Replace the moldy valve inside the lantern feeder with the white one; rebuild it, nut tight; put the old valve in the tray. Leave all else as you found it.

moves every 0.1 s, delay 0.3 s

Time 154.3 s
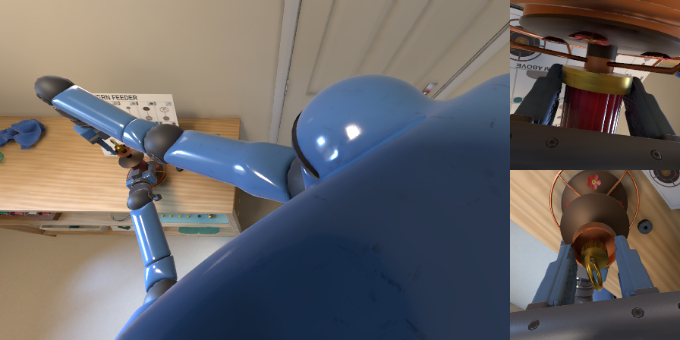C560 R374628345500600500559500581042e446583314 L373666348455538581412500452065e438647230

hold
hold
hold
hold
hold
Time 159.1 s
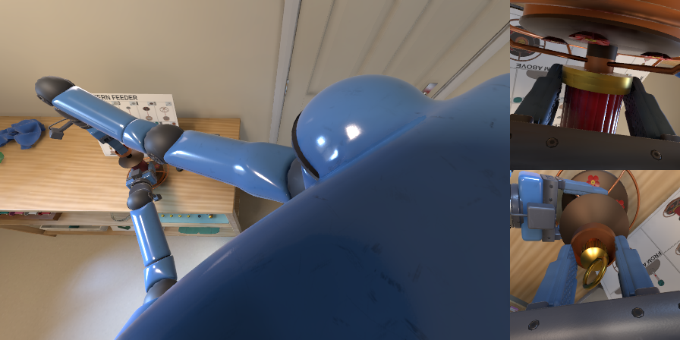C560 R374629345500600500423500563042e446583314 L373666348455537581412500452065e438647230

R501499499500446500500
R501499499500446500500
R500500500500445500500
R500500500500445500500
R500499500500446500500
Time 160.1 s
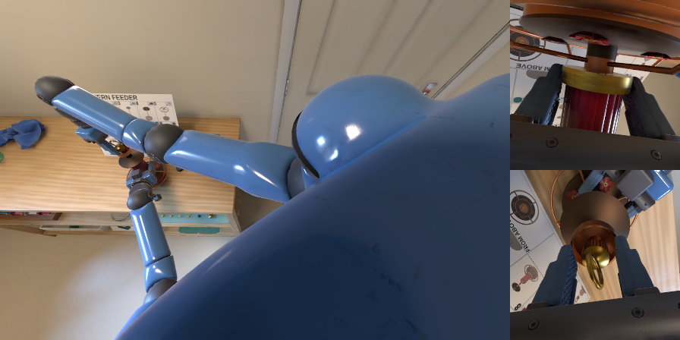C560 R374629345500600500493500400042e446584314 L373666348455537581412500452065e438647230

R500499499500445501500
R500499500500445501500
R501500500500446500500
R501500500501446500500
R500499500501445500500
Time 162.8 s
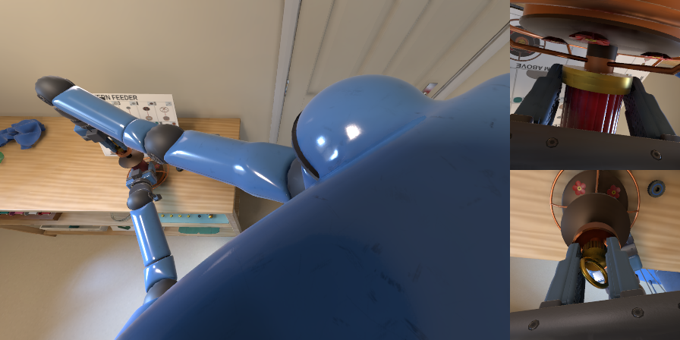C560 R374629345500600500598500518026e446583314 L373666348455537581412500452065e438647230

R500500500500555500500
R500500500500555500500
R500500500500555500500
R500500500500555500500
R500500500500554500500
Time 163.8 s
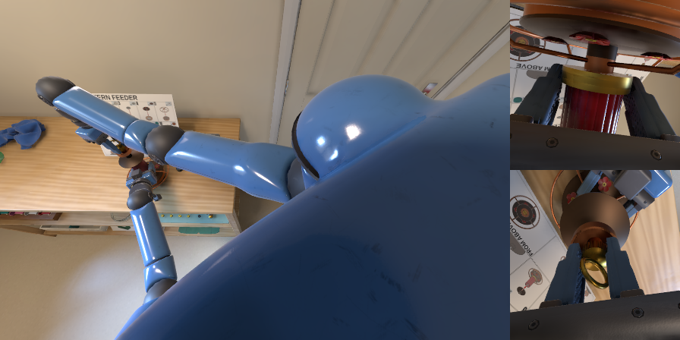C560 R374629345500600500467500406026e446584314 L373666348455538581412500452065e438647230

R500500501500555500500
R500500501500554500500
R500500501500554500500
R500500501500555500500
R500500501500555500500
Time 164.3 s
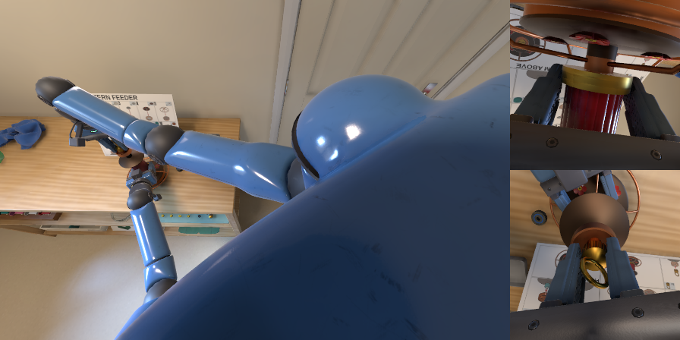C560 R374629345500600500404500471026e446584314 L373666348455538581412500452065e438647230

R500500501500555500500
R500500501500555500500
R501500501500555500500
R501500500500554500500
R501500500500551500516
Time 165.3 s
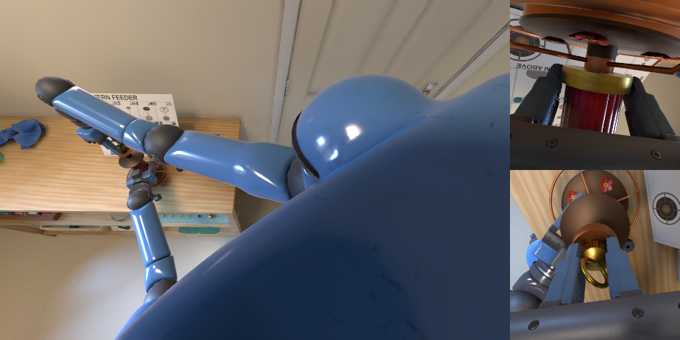C560 R374629345500600500518500598026e446584314 L373666348455537581412500452065e438647230

hold
hold
hold
R500499500500478501500
R500499500500457501500
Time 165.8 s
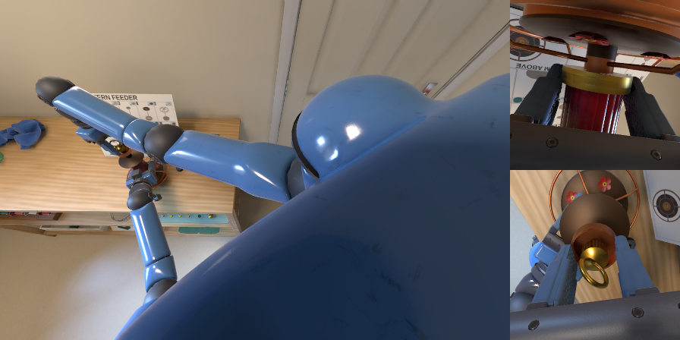C560 R374629345500600500519500598042e446583314 L373666348455537581412500452065e438647230

R501500500500450500500
R501500500500449500500
R500500500500448500500
R500499500500448500500
R500499499500449500500
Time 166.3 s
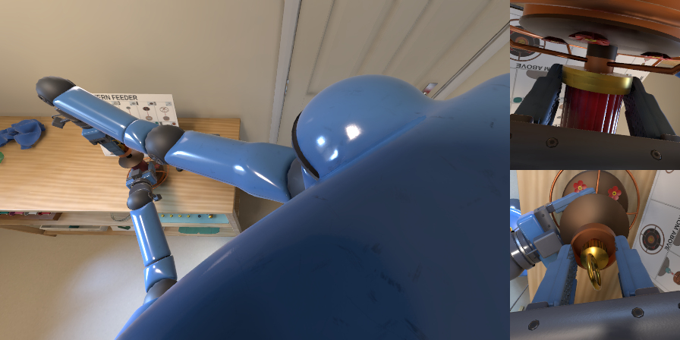C560 R374629345500600500459500591042e446584314 L373666348455537581412500452065e438647230

R501500499500449500500
R501500500500449500500
R501499500500449500500
R500499500500449500500
R500500500500449500500
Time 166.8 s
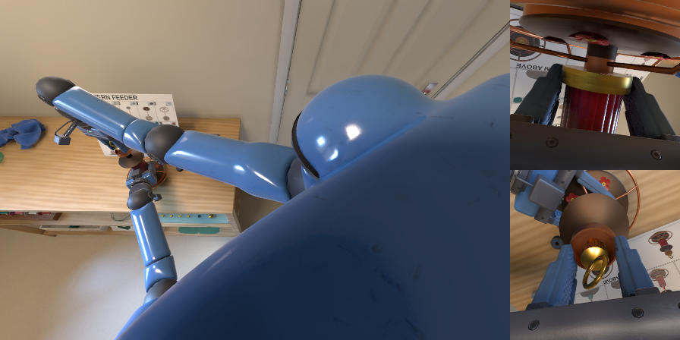C560 R374629345500600500401500516042e446584314 L373666348455537581412500452065e438647230

R500499500500448500500
R500499500500448501500
R500499499500449501500
R501500500500453500500
R501500500501471500500
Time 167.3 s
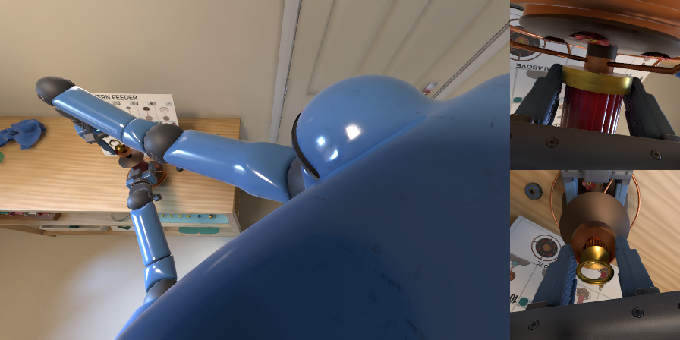C560 R374629345500600500432500427042e446583314 L373666348455537581412500452065e438647230

R501500500501490500500
R500500499500498500500
R500499499500500500473
hold
hold
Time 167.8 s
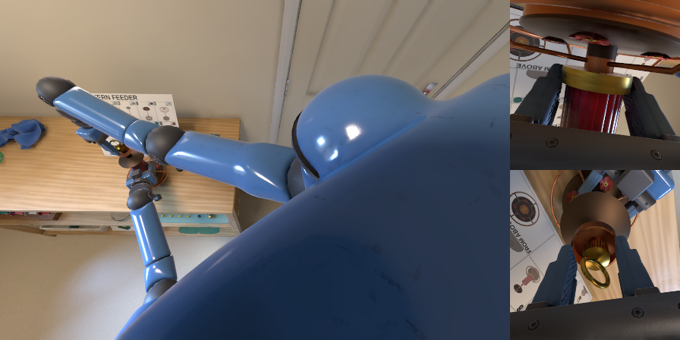C560 R374629345500600500481500402042e446585314 L373666348455537581412500452065e438647230

hold
hold
hold
hold
hold
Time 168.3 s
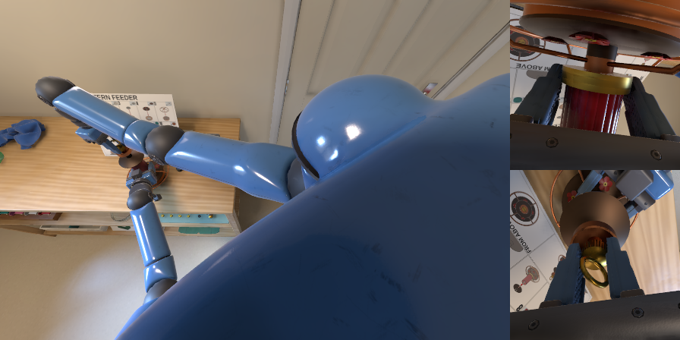C560 R374629345500600500481500402026e446584314 L373666348455537581412500452065e438647230

R500500500500517500500
R500500500499535500500
R500500500499546500500
R500500500499551500500
R500500500499554500500
R500500500499555500500
R500500500500554500500
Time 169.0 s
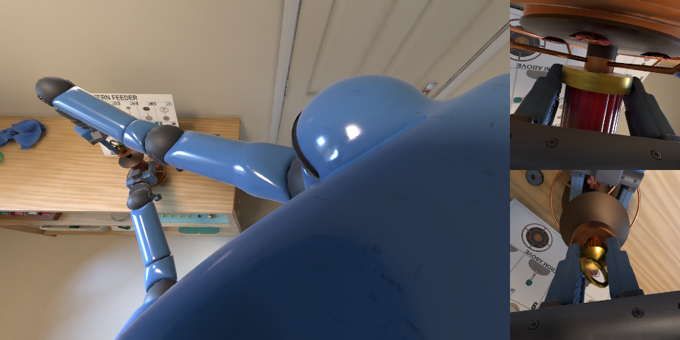C560 R374629345500600500432500426026e446584314 L373666348455538581412500452065e438647230

R500500500500554500500
R500500500500555500500
R500500500500555500500
R500500500500553500500
R500500500500552500500
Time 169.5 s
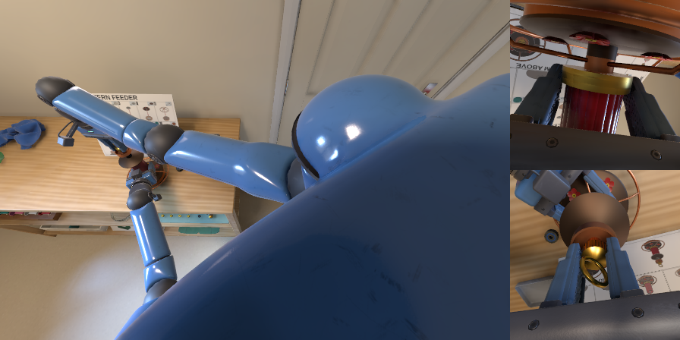C560 R374629345500600500402500521026e446584314 L373666348455538581412500452065e437647230

R500500500500548500500
R500500500500543500500
R500500500500537500500
R500500500500532500500
R500500500500526500500
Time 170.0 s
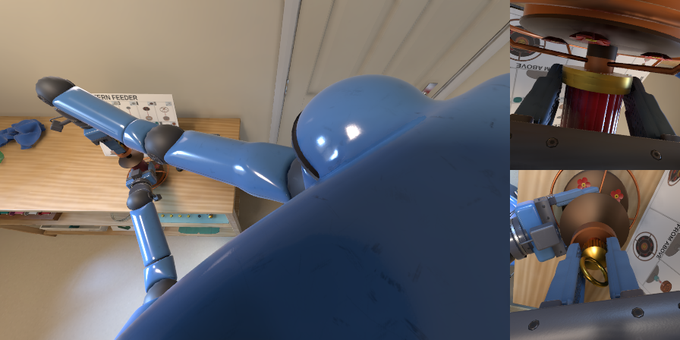C560 R374629345500600500461500592026e446584314 L373666348456538581412500452065e438647230

R500500500500521500500
R500500500500512500500
R501500500500505500500
hold
hold
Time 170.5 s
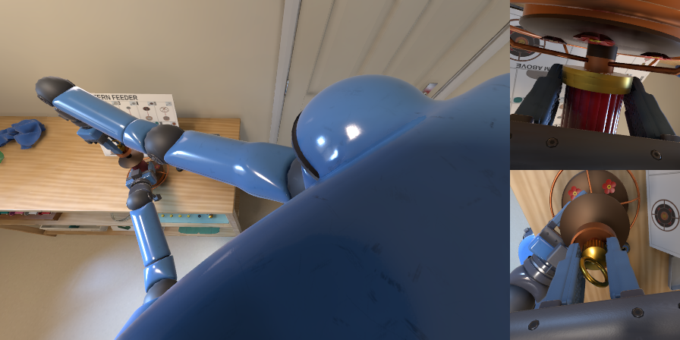C560 R374629345500600500508500600026e446584314 L373666348456537581412499452064e438647230

R501500500500501500522 L500500500500499500530
hold
hold
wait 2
R500499500
hold
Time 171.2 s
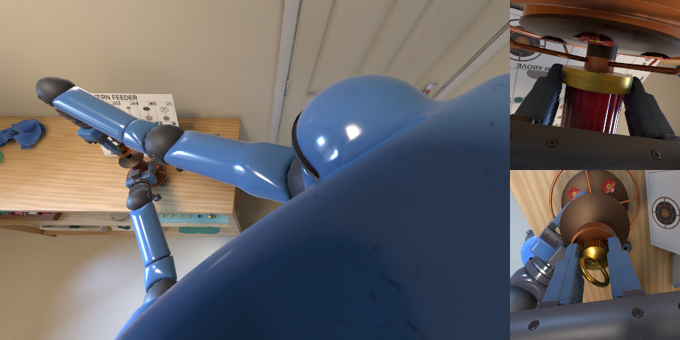C560 R374629345500600500510500600036e446584314 L373666348456537582412500453064e438647230

hold
hold
hold
R500488500 L505496493
R500476500 L509492484
R500469500 L514488474
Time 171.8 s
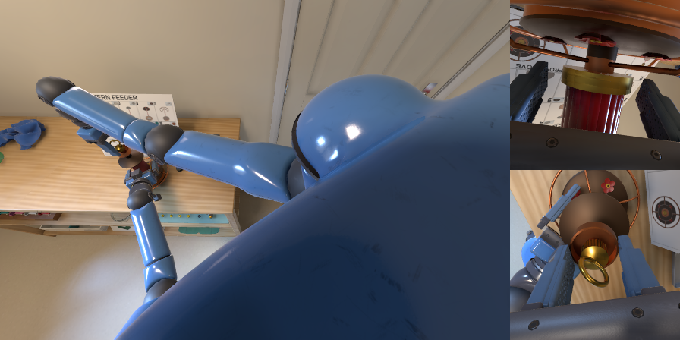C560 R374629345500600500510500599048e446584314 L373666348455537581412500452094e438647230

R501468501500498501500 L518484467
R500475508500492503500 L520482465500498500500
R498485517501484505500 L521481465499497500500
R497497527502474509500 L521480467499497499500
R498506534504465512500 L520481470500497499500
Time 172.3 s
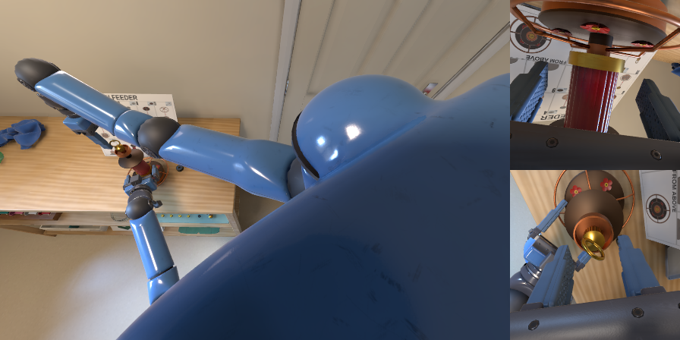C560 R374617346500600500509500600048e445578315 L379661337455538581412500452094e443651220

R501513534506461512500 L516485476500497500500
R503517530508459513500 L511489484
R508521524510459512500 L506494492
R512524518512460511500
R517526511514461510500
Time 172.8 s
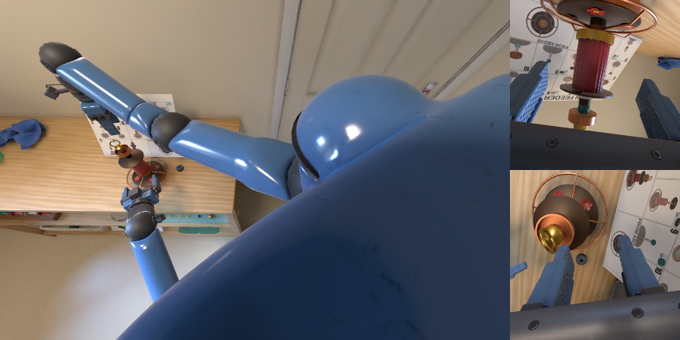C560 R373616360482598501458492590048e450582322 L389651320451539578415500447094e451654205

R522528505515462509500
R526529498516463508500
R529529494516465508500
R530529490517466507500
R530529488519466506500
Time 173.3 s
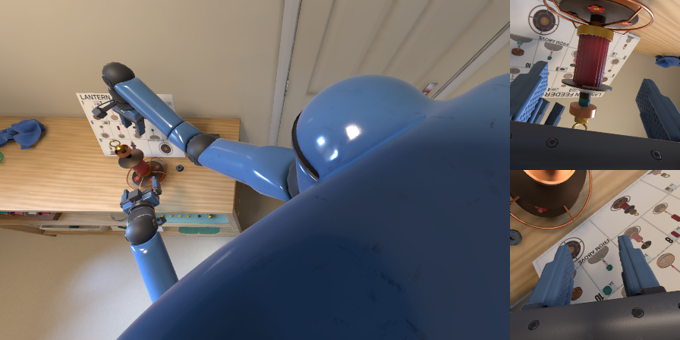C560 R381630369461592501413463532048e463607325 L391650318451539578415500447094e452654204

R531530487520466506500
R531530487521466506500
R529528488522467506500
R528527489523467506500
R525528490525467506500
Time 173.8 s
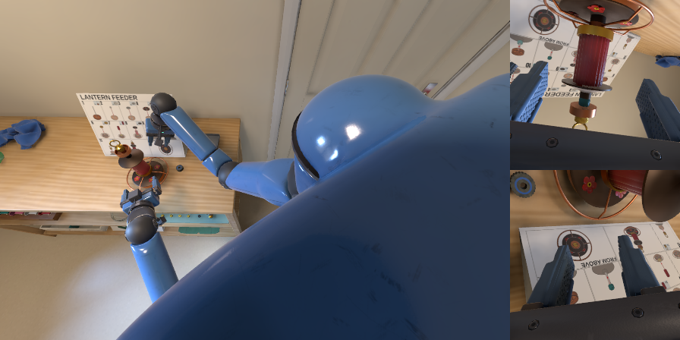C560 R397646363448585502422453459048e483632316 L391650318451539578415500447094e452654204

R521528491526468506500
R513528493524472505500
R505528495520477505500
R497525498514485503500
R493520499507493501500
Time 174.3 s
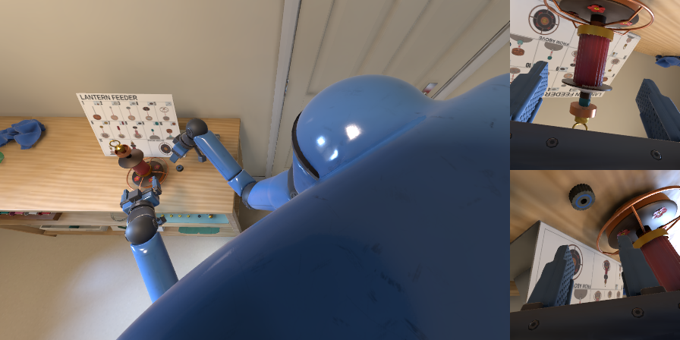C560 R411661358438578503465475410048e502646304 L391650318451539578415500447094e452654204

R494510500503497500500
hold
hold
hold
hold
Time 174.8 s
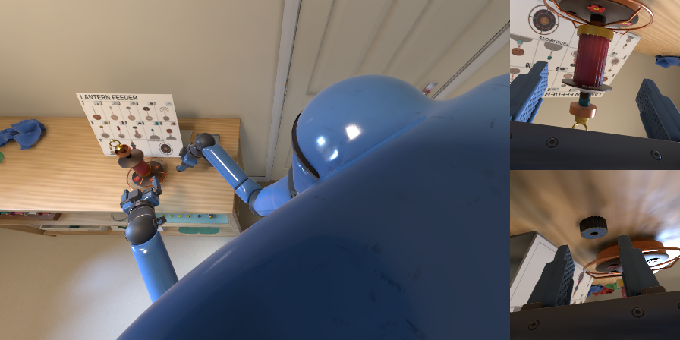C560 R411674356432573503495500400048e506649299 L391650318451539578415500447094e452654204

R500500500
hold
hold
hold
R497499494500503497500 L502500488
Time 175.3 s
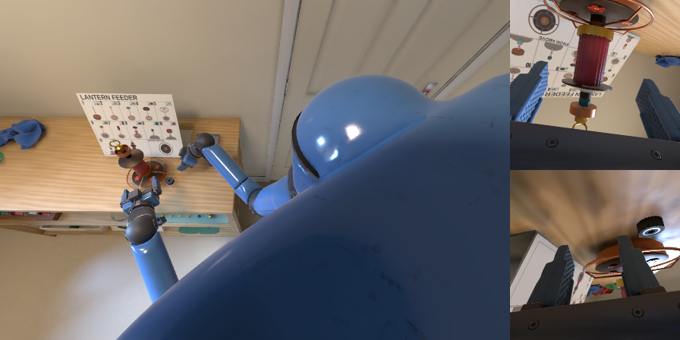C560 R411674356432573503496500400048e506649300 L391650318451539578415500447094e452654204

R494499488499505493500 L505500474500501500500
R493499484498508488500 L507500460500502500500
R492500481498510483500 L508500452500502500500
R489500476497511481500 L507500459
R487499474496512481500 L504499472500501500500
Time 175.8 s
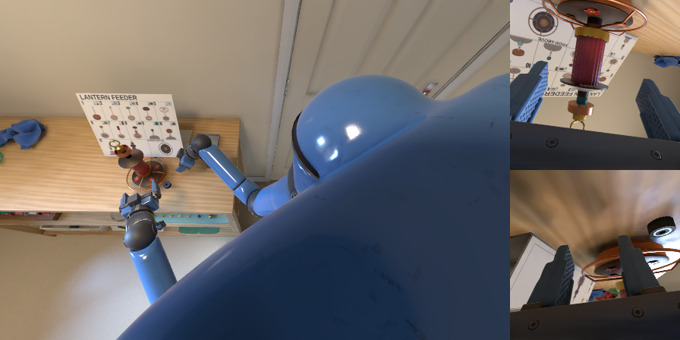C560 R410674353436577505492500400048e505649298 L392650312451539578415500447094e454654198

R489499476495512481500 L502500487
R491498478494510482500 L500501497
R491497481495507488500
R492497484498504494500
R496498490499502497500
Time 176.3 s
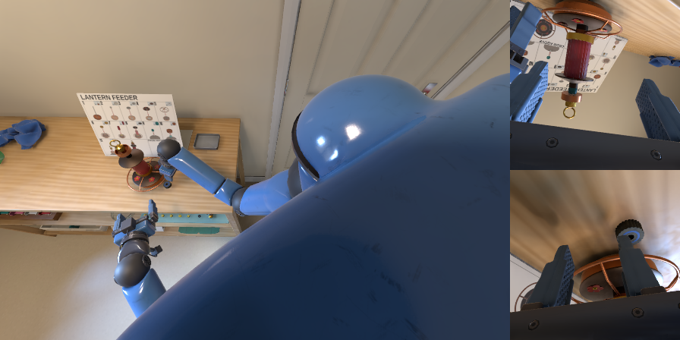C560 R404674342468594510470500404048e490643299 L395650294453539579414500449094e464652185

hold
hold
hold
hold
hold
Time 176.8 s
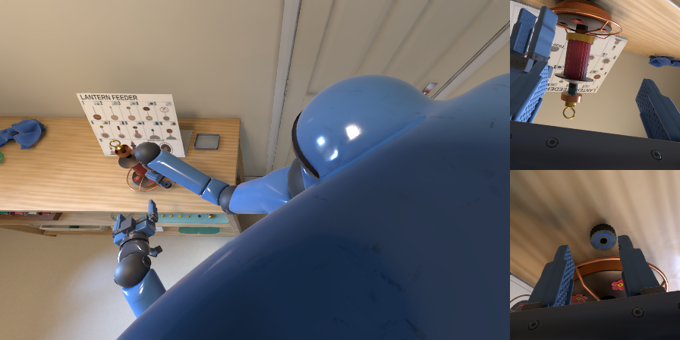C560 R401673334481598508463500407048e482639299 L395650294453539579414500449094e464652184

R500500500
L500500500
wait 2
R498506497500503500500 L500500500
R495512494500507500500
R494518495500506500500
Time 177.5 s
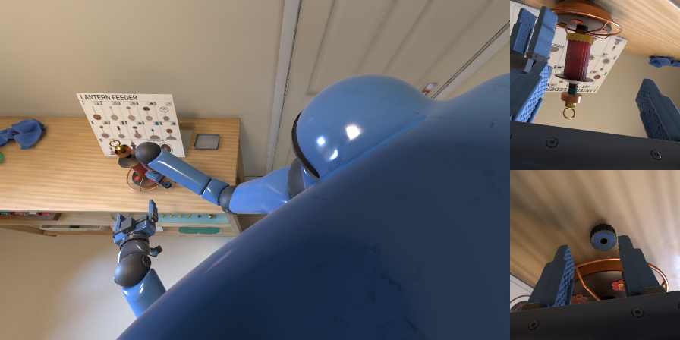C560 R401673335481598507463500407048e482639299 L394650294453539579414500449094e464652184

R494521497500504500500
R496518499
R498513501
R499507501
hold
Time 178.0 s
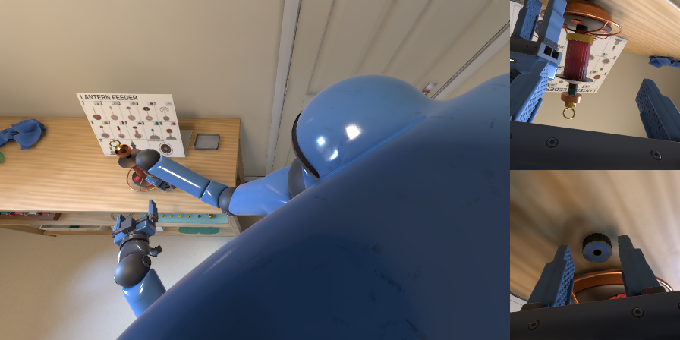C560 R399680333482598509455500410048e482639298 L394650294453539579414500449094e464652184

hold
R500499500500500500494
hold
hold
hold
R500500500500500500494
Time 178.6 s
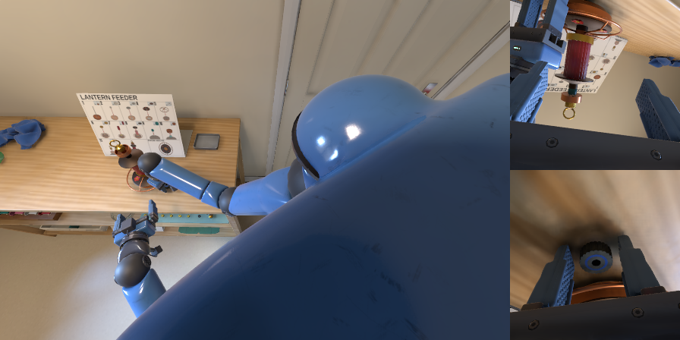C560 R398684333482598509455500411048e482639298 L394650294453539579414500449094e464652184

R500500500500500500494
R500499500500500500494
R500499500500500500494
R500500500500500500494
hold
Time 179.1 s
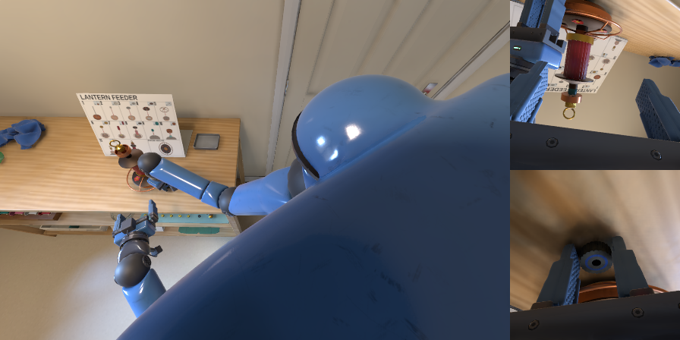C560 R398684333482598509455500411034e481639298 L394650294453539579414500449094e464652184

hold
R501500500500500500494
hold
R500500500
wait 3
R508496496
R515492493
R517492497
R517492506500501500500
